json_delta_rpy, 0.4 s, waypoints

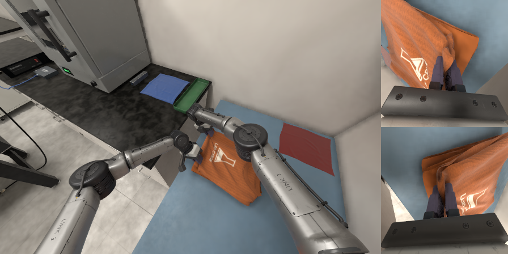R 617 -188 76, -33 -50 -80, -44 -67 60, 8. L 467 -90 77, -33 -51 -79, 44 66 -61, 8. Base. Head -9 54. Camera 232 -11 711, 58 -9 -81, -15 -99 0

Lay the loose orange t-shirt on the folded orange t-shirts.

{"right": {"position": {"x": -1.3, "y": -0.8, "z": -0.2}, "rotation": {"roll": 0.0, "pitch": 0.0, "yaw": -0.5}, "grip": 0.05}, "left": {"position": {"x": 0.2, "y": 0.9, "z": 0.0}, "rotation": {"roll": 0.3, "pitch": -0.1, "yaw": -0.5}, "grip": 0.05}}
